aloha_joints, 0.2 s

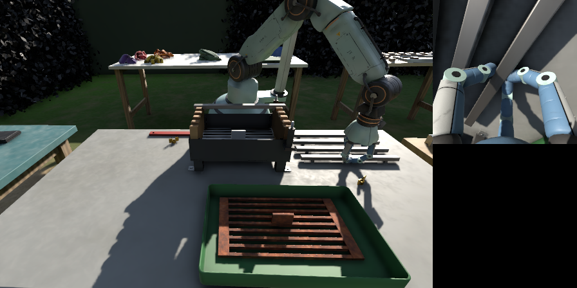R joints -31 35 92 -1 50 40, 407 285 15, -14 2 -99, 98 -15 -14, 12, tips 0 -21 145, 6 8 140, -6 8 140. Torso joints 163. Base. Camera 996 -228 451, -86 8 -50, 10 99 -2
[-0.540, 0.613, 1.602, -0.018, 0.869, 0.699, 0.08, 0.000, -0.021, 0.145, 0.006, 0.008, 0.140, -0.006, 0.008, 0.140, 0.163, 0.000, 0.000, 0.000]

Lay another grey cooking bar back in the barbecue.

[-0.542, 0.596, 1.602, -0.017, 0.885, 0.700, 0.00, 0.000, 0.004, 0.132, -0.011, -0.006, 0.127, 0.010, -0.006, 0.127, 0.163, 0.000, 0.000, 0.000]
